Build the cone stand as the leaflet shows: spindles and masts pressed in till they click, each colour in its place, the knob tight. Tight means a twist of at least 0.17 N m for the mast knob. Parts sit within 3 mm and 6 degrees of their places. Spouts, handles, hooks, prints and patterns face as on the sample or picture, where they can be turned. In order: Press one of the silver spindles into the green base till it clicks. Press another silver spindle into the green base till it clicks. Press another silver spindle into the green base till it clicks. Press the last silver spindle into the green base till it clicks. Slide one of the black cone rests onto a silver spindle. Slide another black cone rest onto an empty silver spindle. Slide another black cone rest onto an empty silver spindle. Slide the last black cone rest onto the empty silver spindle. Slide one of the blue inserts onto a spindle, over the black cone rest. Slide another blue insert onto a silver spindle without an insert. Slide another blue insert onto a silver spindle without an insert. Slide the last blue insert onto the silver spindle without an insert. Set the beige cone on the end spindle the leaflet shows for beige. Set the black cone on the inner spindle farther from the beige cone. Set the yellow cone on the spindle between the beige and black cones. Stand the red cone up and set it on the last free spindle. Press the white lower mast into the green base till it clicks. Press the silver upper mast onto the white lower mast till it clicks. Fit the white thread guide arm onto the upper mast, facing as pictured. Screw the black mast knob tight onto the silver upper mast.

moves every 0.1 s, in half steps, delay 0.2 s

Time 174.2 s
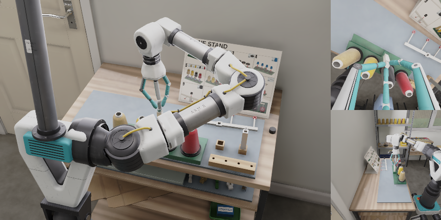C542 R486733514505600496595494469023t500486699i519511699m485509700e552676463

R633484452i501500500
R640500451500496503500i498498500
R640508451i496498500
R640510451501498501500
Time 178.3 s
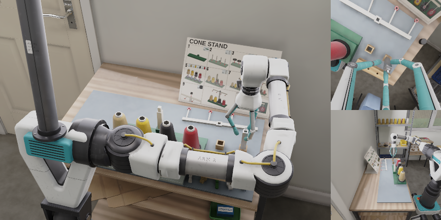C542 R561749489499600500596501472022t500483700i516509700m485508700e558694402

Rt500510496i486492494m514493494
Rt500513495i482490493m518491493
Rt500509497m517492494
Rt500507498
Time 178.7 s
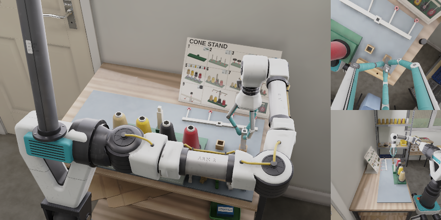C542 R562749489499600500596501472014t500489697i514506698m487506698e558694402

Ri483493494
R497486500
R497470500m517494494
R497440500
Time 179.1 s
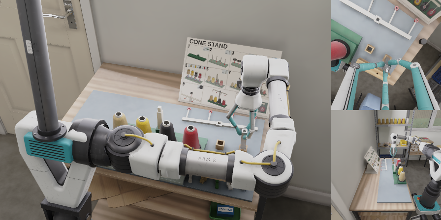C542 R562749489499600500596501472014t500489697i514505698m487505698e558694402

R494406500
R477386506
R448382516
R419398524
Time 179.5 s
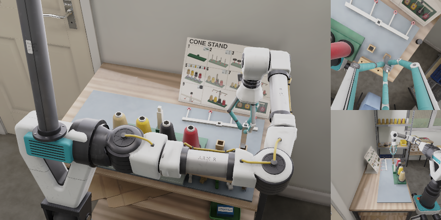C542 R561737490499600500596501472014t500489697i514505698m487505698e559693405

R402422530499500499500
R395444531
R387454534
R376458540
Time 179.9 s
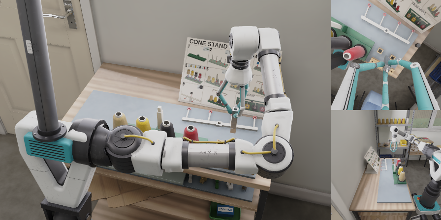C542 R548723494500600500596500472014t500489697i514505698m487505698e561690416

R366458541500502500500
R360458544
R360460544i482494494
R357458544
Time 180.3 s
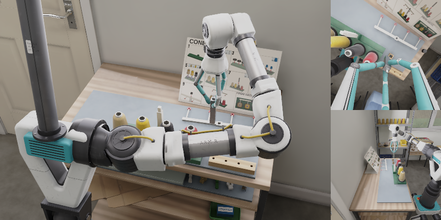C542 R528717501501600500596499471014t500489697i514505698m487505698e561684430

R357460544
R357460544
R361466542
R368474541
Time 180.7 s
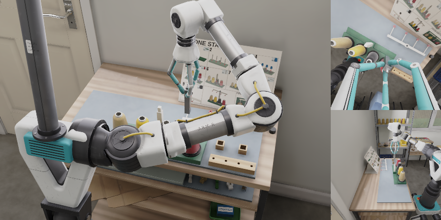C542 R505711508501600500596499471013t500490697i514506699m487505698e557678450

R391490532m518495493
R421506523
R455512511
hold
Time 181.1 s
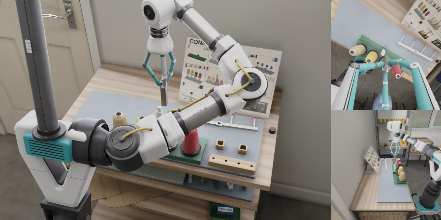C542 R487708514501600499596499471013t500490697i514506699m487506698e550673466

R492502500
Re504446453
hold
hold
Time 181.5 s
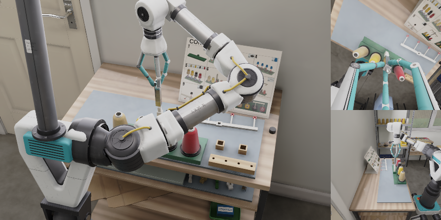C542 R485710515500600499596500471013t500490697i514506699m487506698e550672467

Rt500506498i481494493
hold
hold
R499504499500502500500
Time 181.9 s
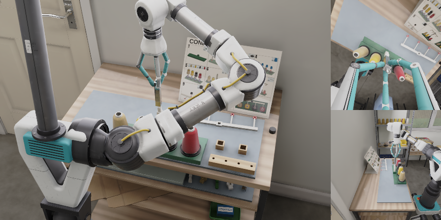C542 R485710515500600500596500471013t500490697i514506699m487506698e550666463

R500512500500504500500
R500520500
R499522499
R497524497
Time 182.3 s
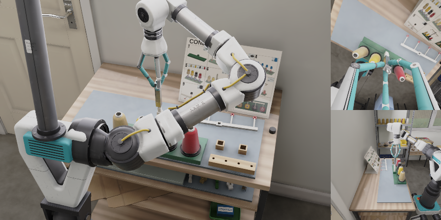C542 R485712515500600500595500469013t500490697i514506699m487506698e550667462

R497524497
R499518499i480495493m518494493
hold
R496502499
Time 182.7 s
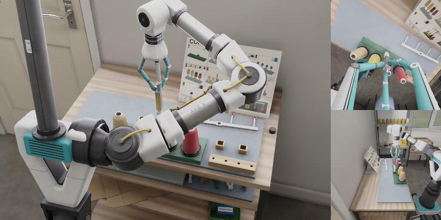C542 R485716515500600500595500469013t500490697i514506699m487506698e551669462

R496498499t500505499
hold
Rm519495493
Rt500503499i490497497m510497497
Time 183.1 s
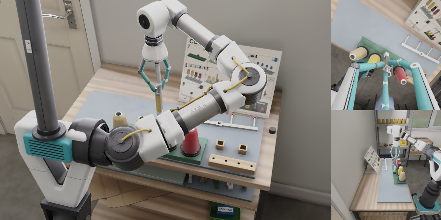C542 R485716515500600500595500469013t500490697i514506699m487506698e551669462

R497498500t500500499i499500500m500500501
Rt500499500i501501500m499500500
R496494499t500498500i501501500m499501500
R497484497t500498500i501501499m499501499
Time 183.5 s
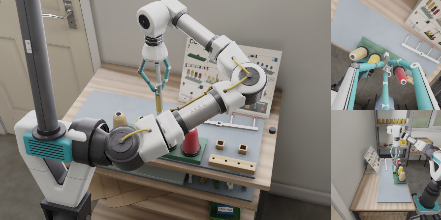C542 R485716515500600500595500469016t500489697i515507699m485506699e551669462

R499472496t500497500i502501500m498501500
R501464496i502501500
R504460496t500497500i501501500m499501500e497484492
R503466497t500496501i501501500m499502500
